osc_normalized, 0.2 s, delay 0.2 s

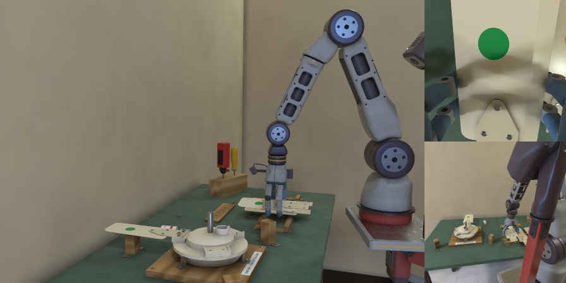R 648 4 865, 0 0 -100, -18 -98 0, 76, tips 19 -44 148, 18 49 147, -18 48 147, -18 -44 147. Base. Camera 702 1385 1264, 11 -99 -13, -99 -11 0

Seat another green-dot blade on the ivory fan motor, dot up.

[0.001, 0.013, 0.010, 0.000, 0.000, 0.083, 0.02, 0.000, 0.000, 0.000, 0.000, 0.000, 0.000, 0.000, 0.000, 0.000, 0.000, 0.000, 0.000, 0.000, 0.000, 0.000]
